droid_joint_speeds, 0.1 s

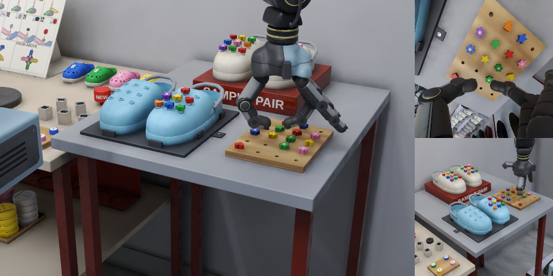R joints 14 44 -21 101 23 39 17, 650 -335 898, 0 0 -100, 43 -90 0, 24, tips 0 -25 158, 30 124 157, 0 23 160, -30 122 159. Torso joints 532. Camera -504 -618 1386, 86 32 -40, 36 -93 1

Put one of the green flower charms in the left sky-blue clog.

[0.10, 0.09, 0.04, -0.08, 0.00, 0.01, -0.11, 0.84, 0.000, 0.000, 0.000, 0.000, 0.000, 0.000, 0.000, 0.000, 0.000, 0.000, 0.000, 0.000, 0.000]
